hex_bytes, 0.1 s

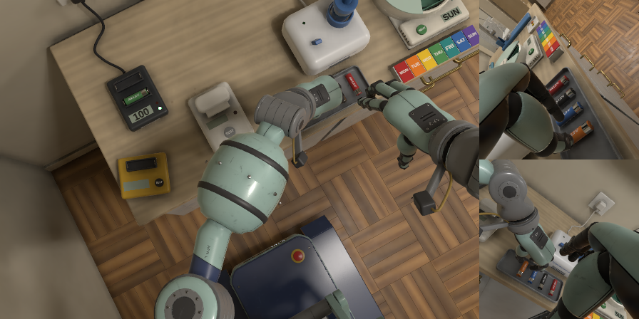R 233 696 143, 0 100 0, -48 0 88, 96, tips 15 -12 123, 21 106 124, 4 106 125, -13 107 122. L 153 878 236, -6 98 18, -88 3 -46, 9, tips 15 -30 125, 15 -64 126, 7 -43 74, -10 -40 66. Camera 930, 0 99 14, 100 0 0

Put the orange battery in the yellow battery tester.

800800800800800800000800800800800800800800800800800800800807806815800800800E9D800800800800800800800800800800800800
